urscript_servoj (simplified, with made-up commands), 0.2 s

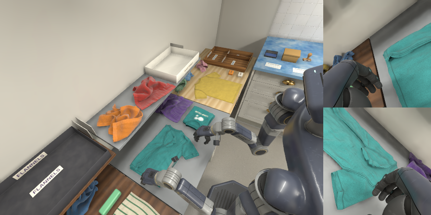R joints -34 8 2 123 -17 -96 21, 397 -57 107, 2 0 -100, 100 8 2, 34, tips 15 22 124, 21 72 125, 4 71 125, -13 72 122, -28 74 109. L joints 41 25 -33 103 13 -83 3, 525 289 102, 7 0 -100, -99 -9 -7, 34, tips 15 -22 124, 21 -71 126, 4 -71 125, -12 -72 122, -28 -73 110. Torso joints 580. Base. Camera 250 497 978, 43 -56 -71, -84 -54 -8
right: servoj([-0.6000, 0.1459, 0.0300, 2.1418, -0.3004, -1.6765, 0.3582])
right: rq_move(165)
right: set_thumb([0.015, 0.022, 0.124])
right: set_index([0.021, 0.072, 0.125])
right: set_middle([0.004, 0.071, 0.125])
right: set_ring([-0.013, 0.072, 0.122])
right: set_little([-0.028, 0.074, 0.109])
left: servoj([0.7111, 0.4295, -0.5675, 1.8058, 0.2328, -1.4434, 0.0533])
left: rq_move(165)
left: set_thumb([0.015, -0.022, 0.124])
left: set_index([0.021, -0.071, 0.126])
left: set_middle([0.004, -0.071, 0.125])
left: set_ring([-0.012, -0.072, 0.122])
left: set_little([-0.028, -0.073, 0.110])
set_torso([0.580])
set_base([0.000, 0.000, 0.0000])

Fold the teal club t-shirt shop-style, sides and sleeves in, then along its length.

right: servoj([-0.6000, 0.1490, 0.0297, 2.1500, -0.2941, -1.7039, 0.3499])
right: set_thumb([0.015, 0.023, 0.124])
right: set_middle([0.004, 0.070, 0.125])
left: servoj([0.7135, 0.4307, -0.5666, 1.8113, 0.2335, -1.4633, 0.0503])
left: set_middle([0.004, -0.070, 0.126])
left: set_little([-0.028, -0.073, 0.109])
set_base([0.000, 0.000, 0.0002])
